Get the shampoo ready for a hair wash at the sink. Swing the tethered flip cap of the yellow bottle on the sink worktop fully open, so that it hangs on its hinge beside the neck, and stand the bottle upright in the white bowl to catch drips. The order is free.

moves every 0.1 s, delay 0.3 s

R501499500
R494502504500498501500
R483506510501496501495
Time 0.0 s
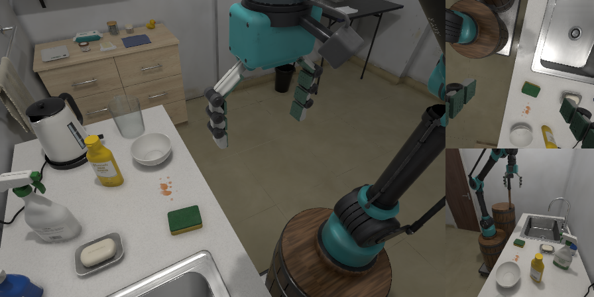C544 R515559319500600500410500456116

R472511517502493502500
R463515523502490503488
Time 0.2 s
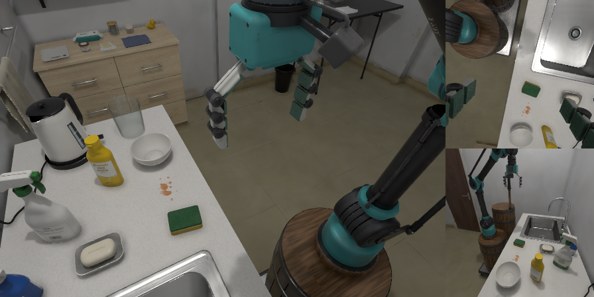C544 R515559319500600500410500456116

R459516526502488504500
R457517527503487504481
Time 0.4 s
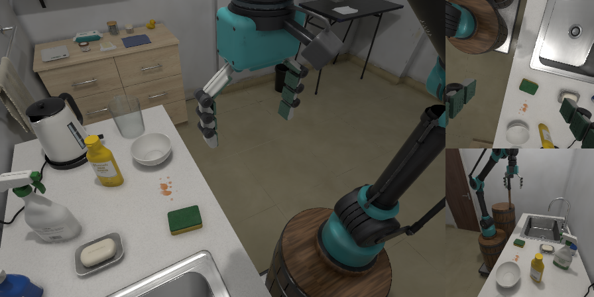C544 R511560321499600500412500453116

R457517527504486504500
R456517527505485505490
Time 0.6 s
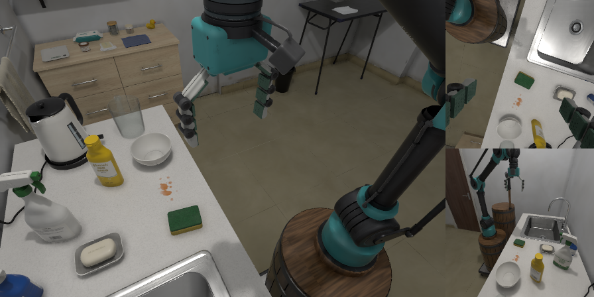C544 R501565328497600502417498444112

R456517527505485505500
R457516527505484505486
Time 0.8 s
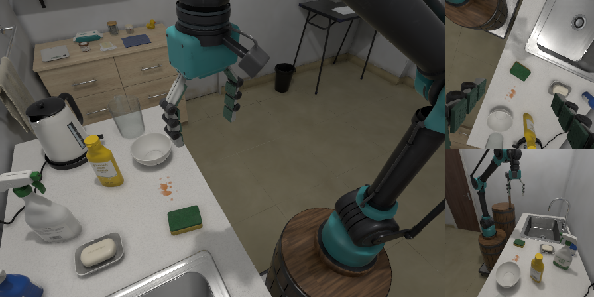C544 R491569334494600503423497436096

R457516527505484505500
R456517527506484505488
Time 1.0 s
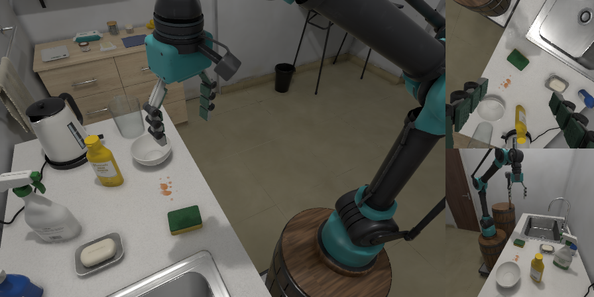C544 R481573340490599506431497427087

R456517527507484504500
R457517527507484504492
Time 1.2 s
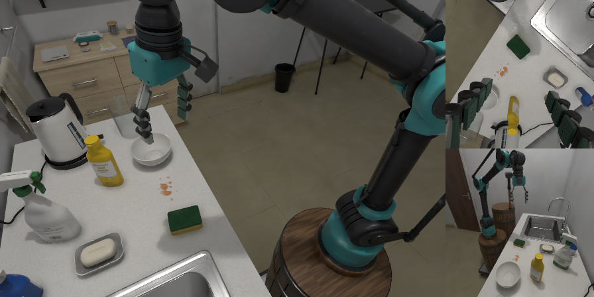C544 R471577346486599507441498419077

R457517527506484504500
R457518527507485504500
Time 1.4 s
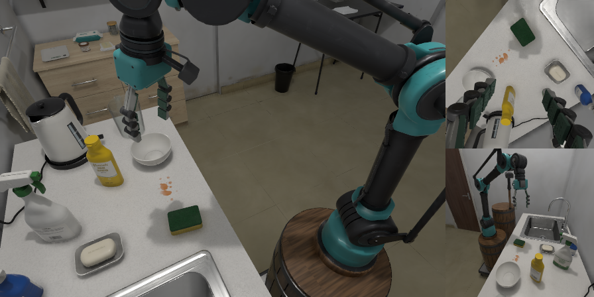C544 R461581353482598510451500413069

R457519527507485504500
R458520526507486503500
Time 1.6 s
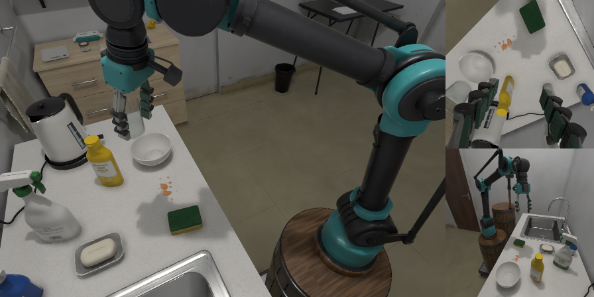C544 R452585359479597512463503407064

R459522525507487503500
R459524524507487503497
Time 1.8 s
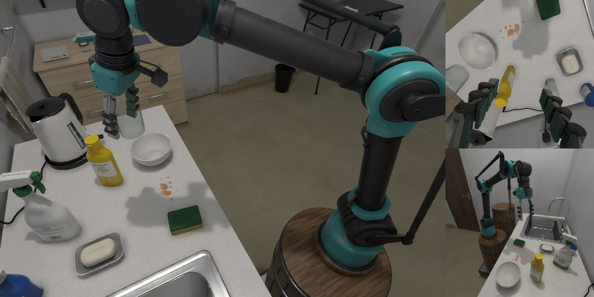C544 R442590365475596514473507404064

R461524524506488503500
R463525522506489502500
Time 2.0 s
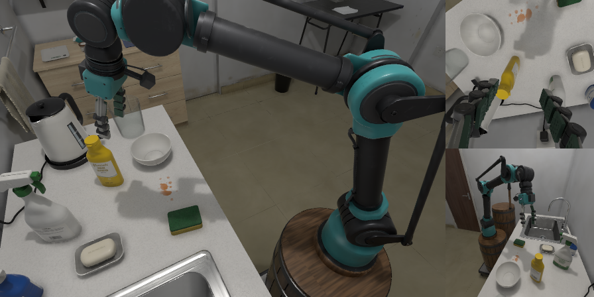C544 R432595371472595516483511402064

R470523519504493502500
R478518514502497501500
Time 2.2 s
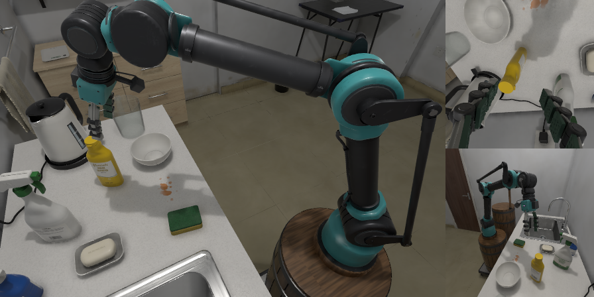C544 R423601376469593517493516402064

R488510508
R496503502
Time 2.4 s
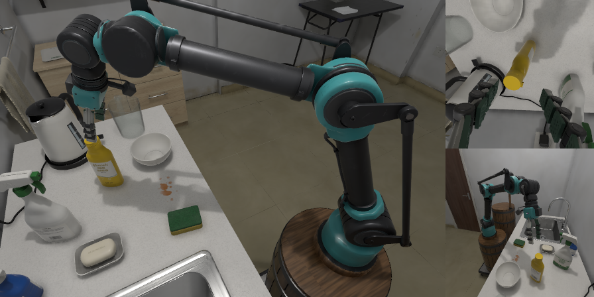C544 R415607381467592518500520402064

R500499500
hold
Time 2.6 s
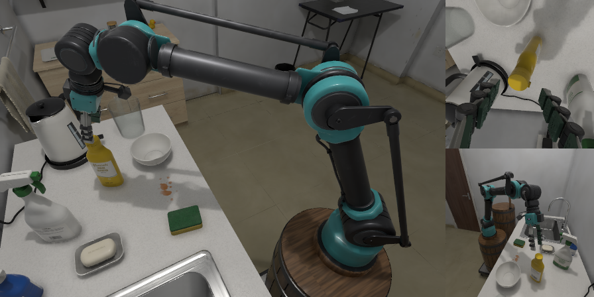C544 R412610384466592519502520402061

hold
hold
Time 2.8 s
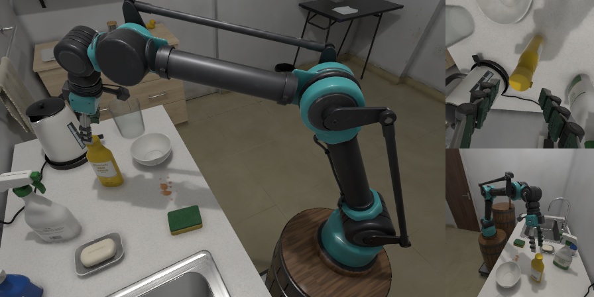C544 R410611384466592519502521402061

hold
hold
R503497499
R503496499
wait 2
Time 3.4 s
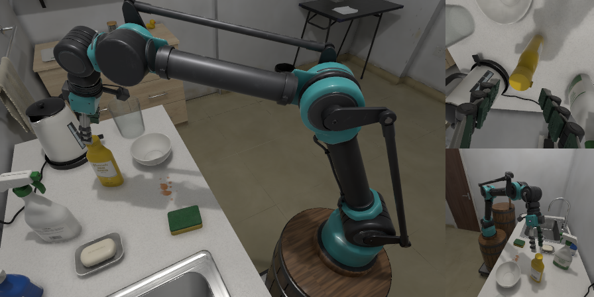C544 R410611384466592519502521402061

R498506501500500500496
R494514502
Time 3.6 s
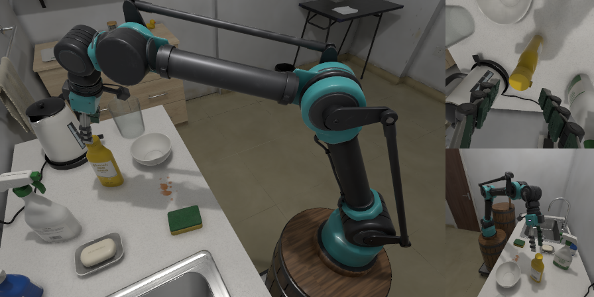C544 R410611384466592519502521402061

R493518502500501500500
R493519503
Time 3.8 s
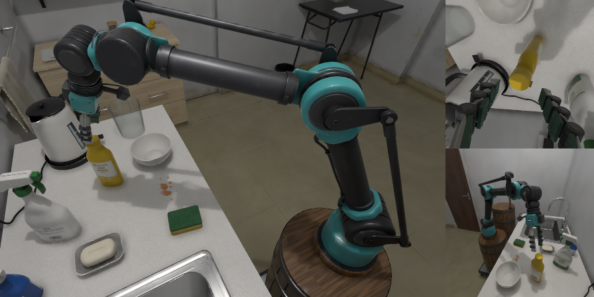C544 R410611384466592519502521402061

R495515503
R497510502
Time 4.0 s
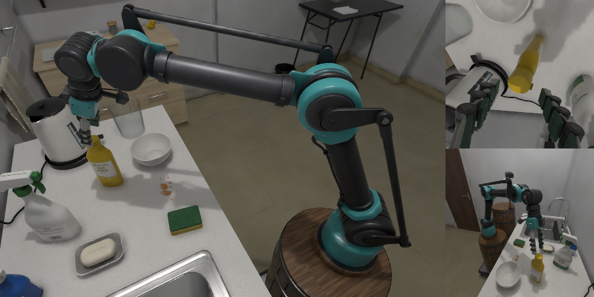C544 R408615385466592519501521402061

R499504501
hold
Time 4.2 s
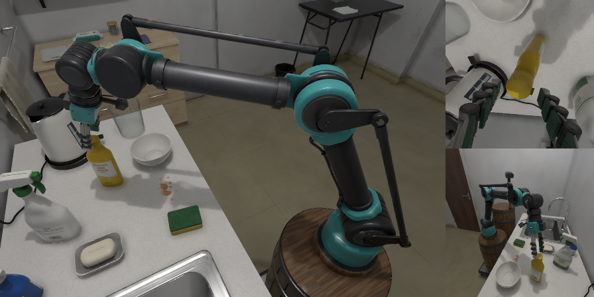C544 R406620386466592519501521402057

hold
R502498500500500501474
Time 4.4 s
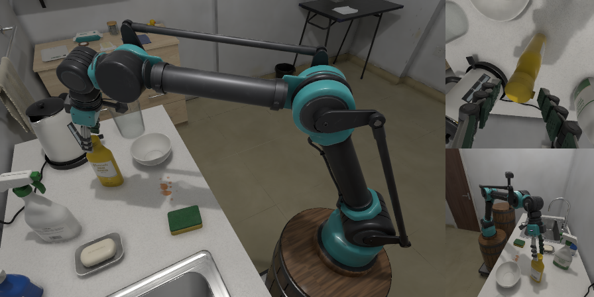C544 R406622386466592519501521402057

hold
hold
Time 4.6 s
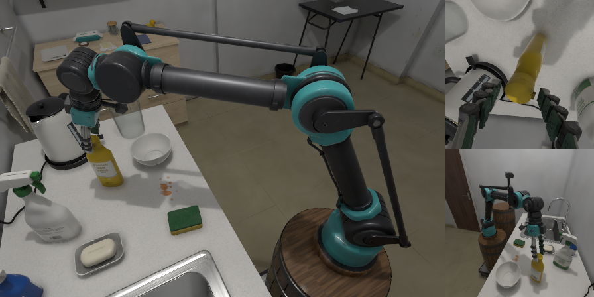C544 R406622386466592519501521402057

hold
hold
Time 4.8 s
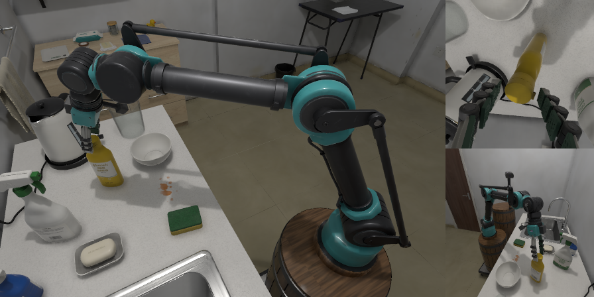C544 R406622386466592519501521402057

hold
hold
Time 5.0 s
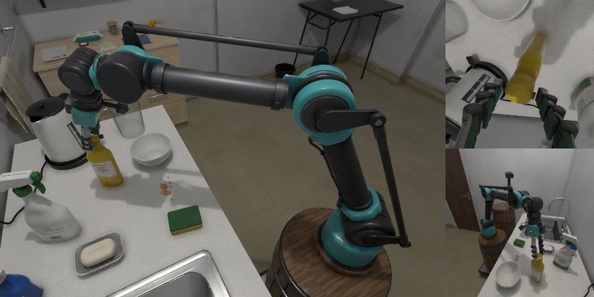C544 R406622386465592519501521402047

hold
R501489499
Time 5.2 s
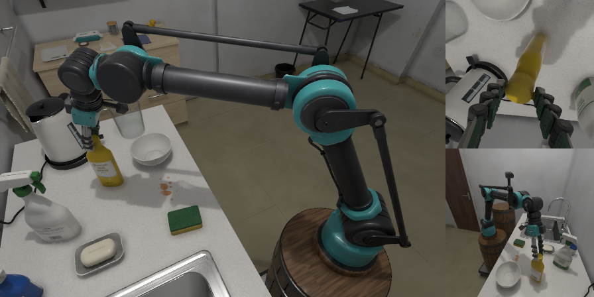C544 R406622386465592519501521402044

R501479499500501500500
R503469500500503500500
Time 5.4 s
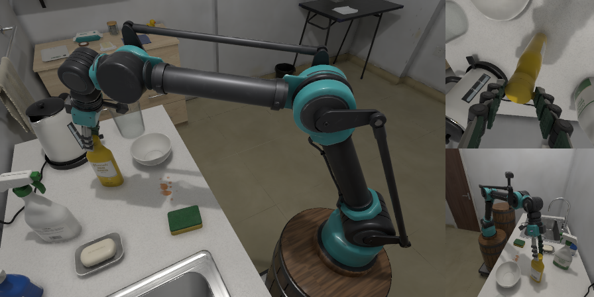C544 R406622386465592519501521402044

R505461503500505500500
R513461510501507500500
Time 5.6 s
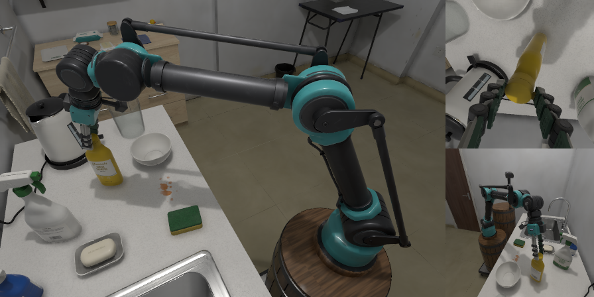C544 R406621386466592519501521402044

R523467519501508501500
R531477526500509501500
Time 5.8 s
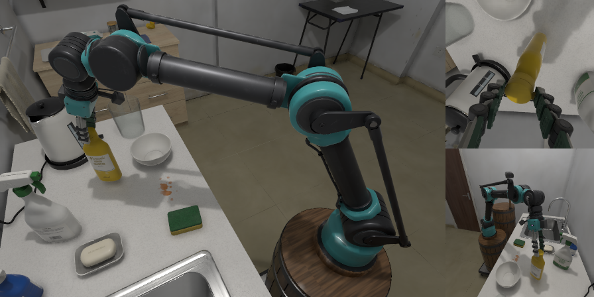C544 R406612386467592520498520402044

R536487530500510501500
R537495531501510500500
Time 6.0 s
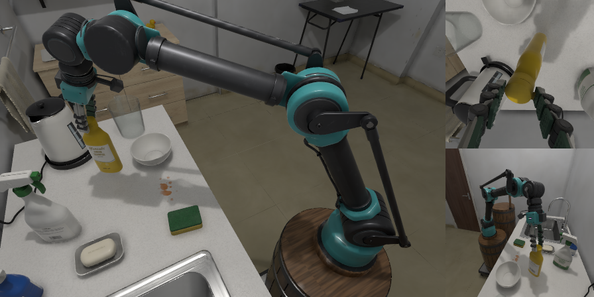C544 R409605389468592522492521403044

R537497531501510500500
R534498529500509500500
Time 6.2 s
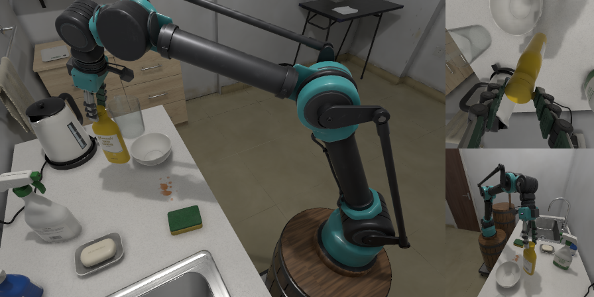C544 R416601396469592524485520403044

R530500526500507500500
R522504519500504499500
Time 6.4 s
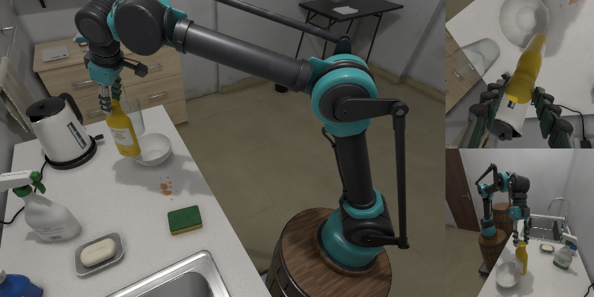C544 R423600401470592526479521404044

R515507511501502499500
R508504504501501500500
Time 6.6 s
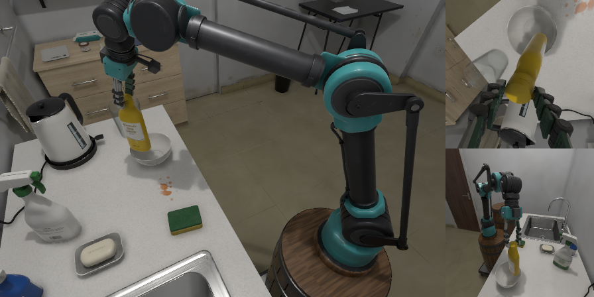C544 R431601409472592528471520406044

hold
hold
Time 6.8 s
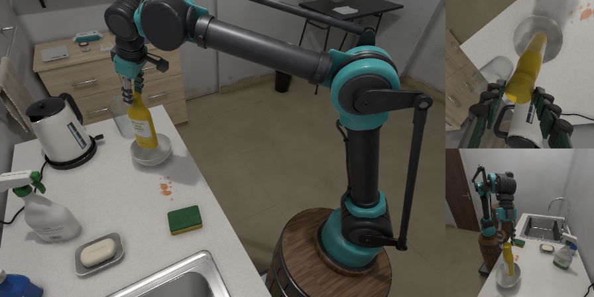C544 R435602412473592529469520407044

hold
hold
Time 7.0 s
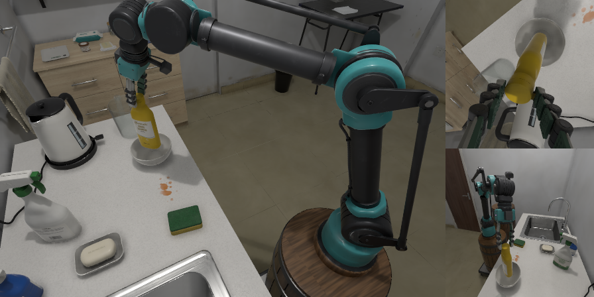C544 R437604414474592530469521407044

R500506500
R500514501
R501520500
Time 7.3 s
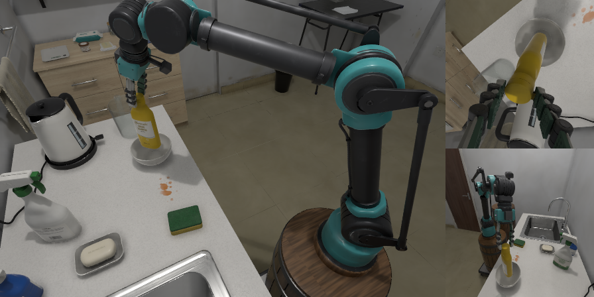C544 R437604414474592530469521407044

R501522500
R501519500
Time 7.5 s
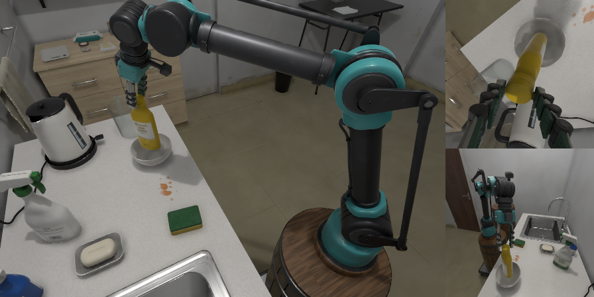C544 R436605414474592530469521407044

R502515499
R502510499
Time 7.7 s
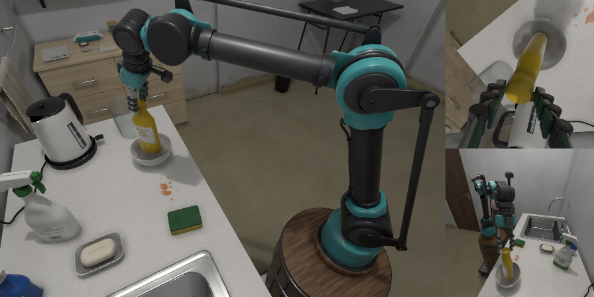C544 R436612414474592530469521407044

R502506500
R501504500
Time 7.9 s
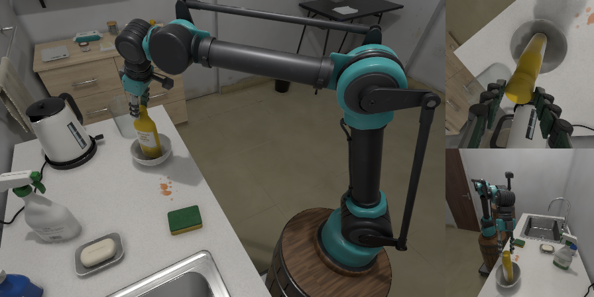C544 R436616414474592530469521407044

R501502499
hold
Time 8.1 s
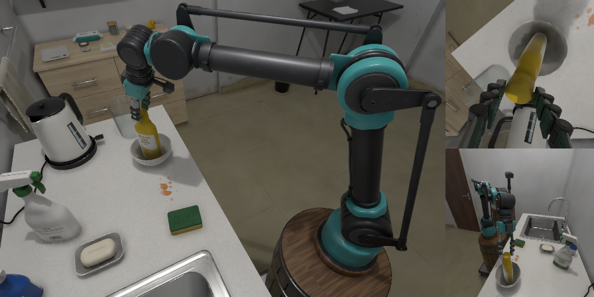C544 R436618414474592530469521407044

hold
R501499500
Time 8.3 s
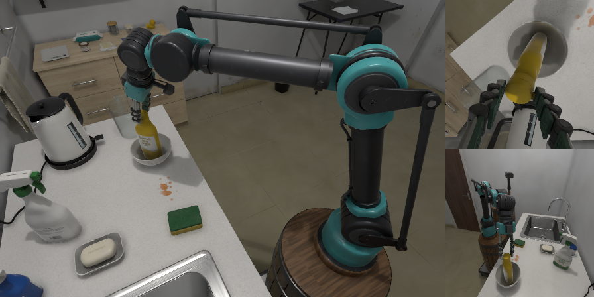C544 R436620414474592530469521407044

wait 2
R501499500498500501500
R502498500496500501500
R502498501494500502500
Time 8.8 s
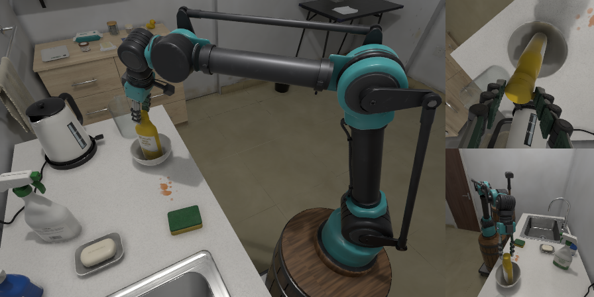C544 R436620414474592530469521407044

R502497501492500503500
R501497501490500503500
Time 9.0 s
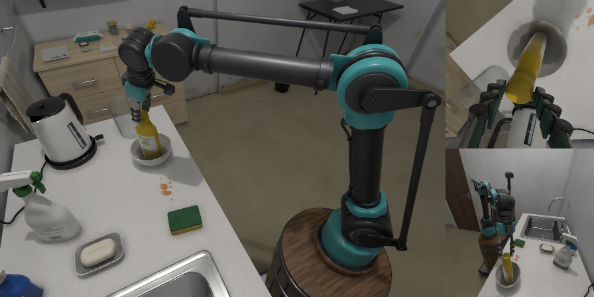C544 R436620414474592529469520407044

R501497502491501503500
R502497501492500503500
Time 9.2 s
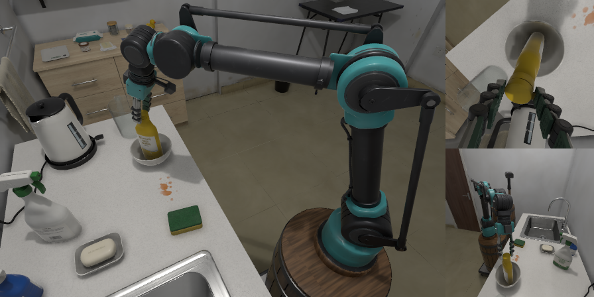C544 R436620414472593524468515406044

R502497501494500503500
R501498501496500501500
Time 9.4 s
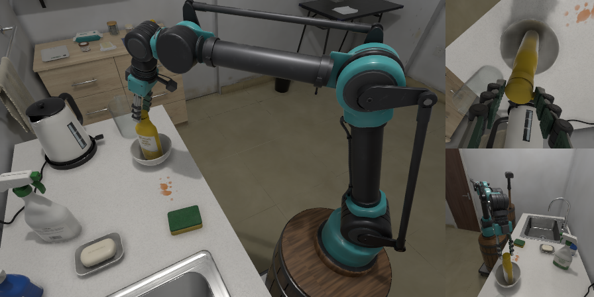C544 R436619415470594517468507406044

hold
R501499499
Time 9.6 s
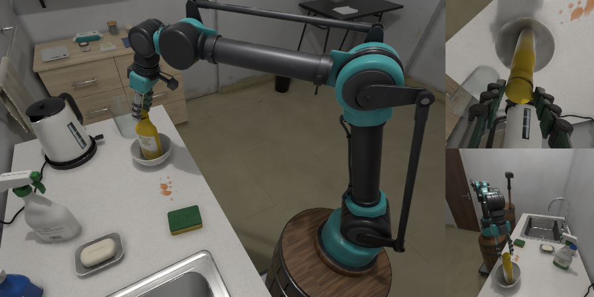C544 R437619415468594512468501405044

hold
hold
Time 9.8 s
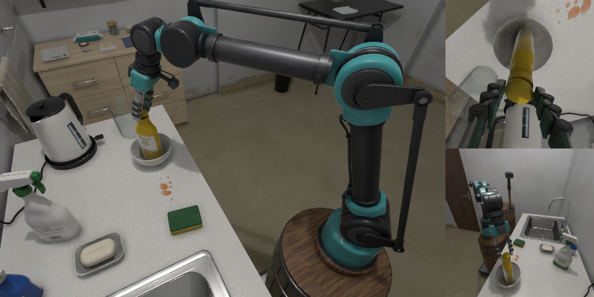C544 R436619415467594509468498405044

R502498500496500502500
R502498501492500503500
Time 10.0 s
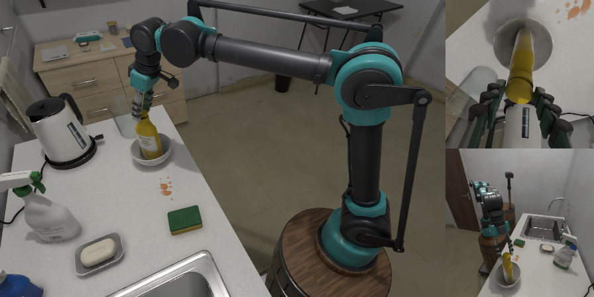C544 R436619415467594509468498405044

R502497503488500504500
R502497503485500505500
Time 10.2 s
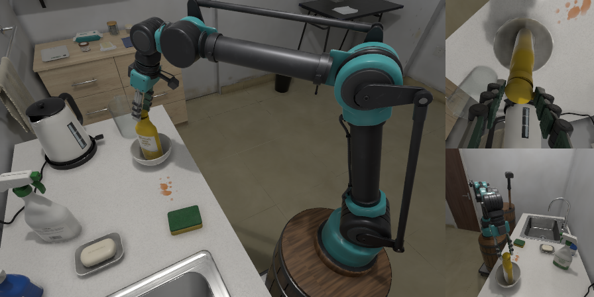C544 R436619415467594509468498405044

R502497504483500505500
R502497504482500506500
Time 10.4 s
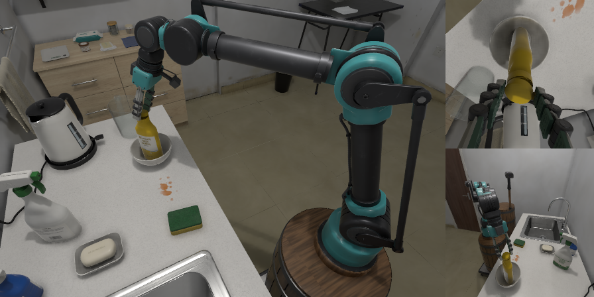C544 R437618415464593502468490406044

R502497504482500506500
R503497504482500506500
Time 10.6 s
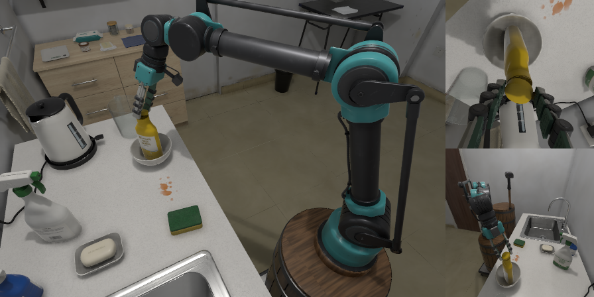C544 R437618416461591491469477408044

R503498504482500506500
R502498504482500506500
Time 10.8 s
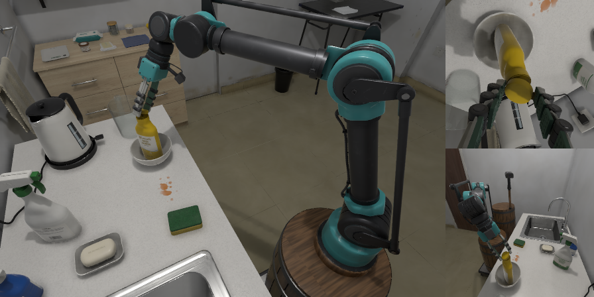C544 R437617417457588478470463412044

R502499504483500506500
R502499503485500505500
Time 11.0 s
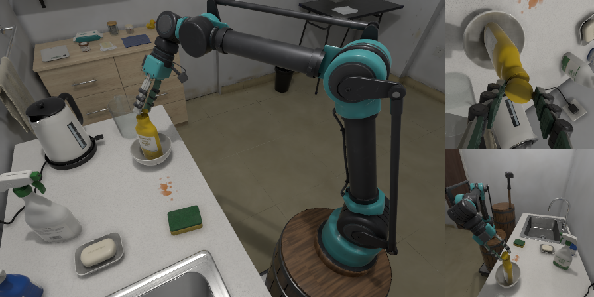C544 R438617418453582467472450418044

R502499502488500504500
R501499502492500503511
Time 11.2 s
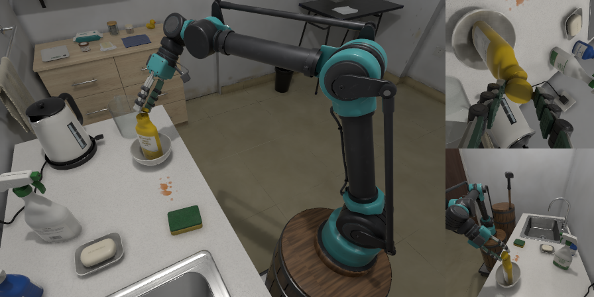C544 R438617419449574456474438425044

R501499500496500501500
hold
